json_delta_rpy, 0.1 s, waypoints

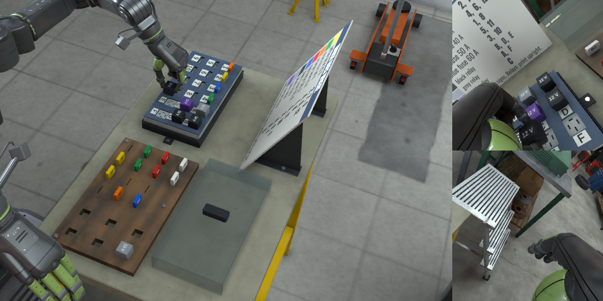R 597 -272 283, 0 0 -100, 100 0 0, 96, tips 15 -12 123, 21 106 124, 4 106 125, -13 107 122, -28 104 102. L 425 417 88, -1 0 -100, -100 -7 1, 12, tips 15 -27 124, 15 -64 125, 7 -45 63, -10 -42 56, -22 -42 51. Camera 1019 -614 1138, -26 63 -73, 89 45 7

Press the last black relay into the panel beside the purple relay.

{"right": {"position": {"x": -0.4, "y": -0.4, "z": 0.0}}, "left": {"position": {"x": -0.6, "y": 1.2, "z": -6.1}, "rotation": {"roll": 0.1, "pitch": -0.3, "yaw": 0.5}, "grip": 0.00, "thumb": {"thumb_x": 1.9, "thumb_y": -20.4, "thumb_z": -6.3}, "index": {"index_x": 3.7, "index_y": 21.7, "index_z": -7.8}, "middle": {"middle_x": 0.0, "middle_y": 0.0, "middle_z": -0.1}, "ring": {"ring_x": -0.1, "ring_y": -0.2, "ring_z": -0.1}, "little": {"little_x": 0.6, "little_y": 0.8, "little_z": 0.7}}}
